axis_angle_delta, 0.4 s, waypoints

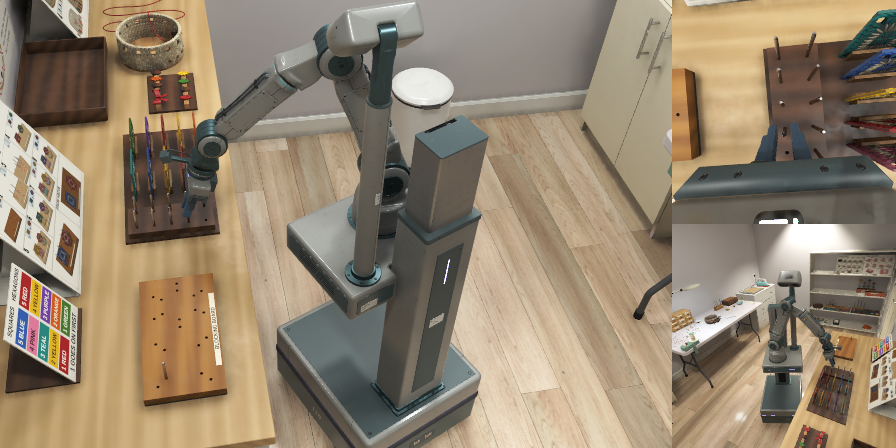R 261 444 74, 14 31 -94, 92 -40 0, 18. Base. Camera -1066 977 1458, 56 -42 -71, -56 -82 4

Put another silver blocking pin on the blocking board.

position: 0.0 0.0 -0.1; rotation: -0.70 0.69 0.18 0.4; gripper: 0.0
base: 0.0 0.0 0.0
